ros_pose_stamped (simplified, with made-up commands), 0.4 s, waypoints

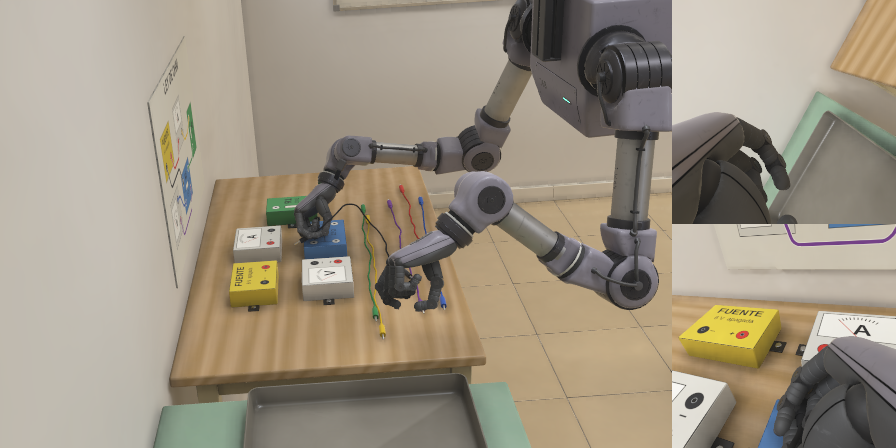R 539 -260 46, -8 63 -77, 99 -6 -15, 0, tips 12 47 106, 21 45 106, 5 44 71, -11 40 63, -27 38 57. L 461 360 207, 21 38 -90, -96 24 -12, 10, tips 16 -29 108, 22 -64 110, 5 -44 74, -11 -40 66, -27 -38 60. Base. Camera 704 1511 918, -11 -90 -42, -99 14 -6
right_pose: {position: {x: 0.5394, y: -0.2602, z: 0.0462}, orientation: {x: -0.701, y: -0.626, z: -0.194, w: 0.279}}
right_gripper: {position: 0.0000}
right_thumb: {thumb_x: 0.0116, thumb_y: 0.0466, thumb_z: 0.1057}
right_index: {index_x: 0.0207, index_y: 0.0448, index_z: 0.1064}
right_middle: {middle_x: 0.0050, middle_y: 0.0437, middle_z: 0.0709}
right_ring: {ring_x: -0.0114, ring_y: 0.0402, ring_z: 0.0634}
right_little: {little_x: -0.0271, little_y: 0.0376, little_z: 0.0571}
left_pose: {position: {x: 0.4615, y: 0.3599, z: 0.2072}, orientation: {x: -0.609, y: 0.761, z: 0.087, w: 0.206}}
left_gripper: {position: 0.0103}
left_thumb: {thumb_x: 0.0156, thumb_y: -0.0287, thumb_z: 0.1085}
left_index: {index_x: 0.0224, index_y: -0.0641, index_z: 0.1097}
left_middle: {middle_x: 0.0050, middle_y: -0.0439, middle_z: 0.0742}
left_ring: {ring_x: -0.0113, ring_y: -0.0399, ring_z: 0.0661}
left_little: {little_x: -0.0270, little_y: -0.0377, little_z: 0.0599}
base: {forward: 0.0000, left: 0.0000, turn_left: 0.000}

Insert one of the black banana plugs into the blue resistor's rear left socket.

right_pose: {position: {x: 0.5357, y: -0.2618, z: 0.0466}, orientation: {x: -0.702, y: -0.626, z: -0.194, w: 0.279}}
right_gripper: {position: 0.0003}
right_thumb: {thumb_x: 0.0180, thumb_y: 0.0596, thumb_z: 0.0997}
right_index: {index_x: 0.0199, index_y: 0.0338, index_z: 0.0992}
right_middle: {middle_x: 0.0050, middle_y: 0.0439, middle_z: 0.0657}
right_ring: {ring_x: -0.0114, ring_y: 0.0408, ring_z: 0.0584}
right_little: {little_x: -0.0271, little_y: 0.0376, little_z: 0.0543}
left_pose: {position: {x: 0.4613, y: 0.3599, z: 0.2071}, orientation: {x: -0.609, y: 0.761, z: 0.087, w: 0.205}}
left_gripper: {position: 0.0105}
left_thumb: {thumb_x: 0.0155, thumb_y: -0.0282, thumb_z: 0.1079}
left_index: {index_x: 0.0225, index_y: -0.0635, index_z: 0.1097}
left_middle: {middle_x: 0.0050, middle_y: -0.0437, middle_z: 0.0746}
left_ring: {ring_x: -0.0113, ring_y: -0.0399, ring_z: 0.0660}
left_little: {little_x: -0.0271, little_y: -0.0377, little_z: 0.0600}
base: {forward: -0.0001, left: 0.0000, turn_left: 0.000}
